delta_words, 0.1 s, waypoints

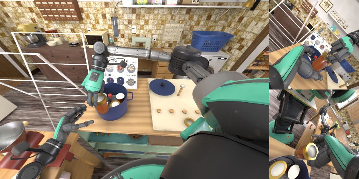R -177 333 295, -20 98 4, -17 1 -99, 61, tips 16 9 124, 24 85 125, 7 84 125, -10 43 56, -22 42 51. L -224 376 231, 77 12 62, 63 0 -78, 90, tips 15 6 124, 21 -99 125, 4 -100 125, -13 -100 121, -28 -100 105. Base. Head -32 42. Camera 599, 0 68 73, 100 -1 0

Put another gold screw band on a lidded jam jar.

R left 37 up 6 near 53 tipnear 1 ccw 25 tipright 1 close 14t502537493i498479498m500485497r500499500l500500500 L left 1 near 1 tipaway 0 close 2t500498501i500500500m500500500r500502500l500501500 B500500500 E502497
